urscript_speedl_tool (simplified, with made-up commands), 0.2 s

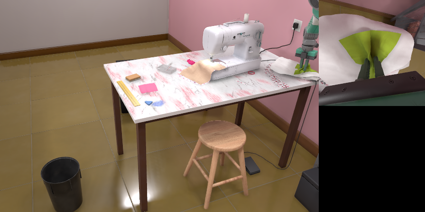R 899 741 1657, 4 100 -4, 71 -5 -70, 14. Base. Camera 1530, 0 52 85, 100 0 0

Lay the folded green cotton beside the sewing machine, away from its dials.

speedl(in_tool([0.000, 0.000, 0.000, 0.00, 0.00, 0.00]), a=5)
rq_move(240)
set_base([0.000, 0.000, 0.00])
